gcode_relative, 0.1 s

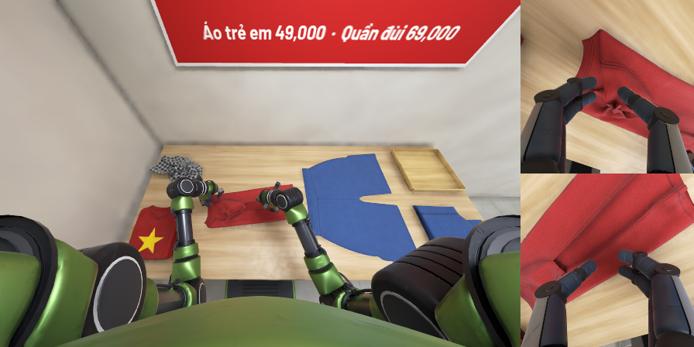R 419 -37 899, 15 0 -99, -42 -91 -7, 28, tips 0 -23 146, 12 22 147, -12 22 147. L 450 225 901, 9 -1 -100, 52 -85 5, 28, tips 0 23 146, 12 -22 147, -12 -22 147. Base. Head 0 57. Camera 102 0 1678, 54 0 -84, 0 -100 0

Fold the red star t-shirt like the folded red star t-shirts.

T1 G91 G1 X-5.1 Y14.5 Z-0.6 A-0.1 B0.3 C1.8 S28.0
T2 G91 G1 X3.8 Y4.3 Z0.0 A0.2 B0.4 C-1.1 S27.4
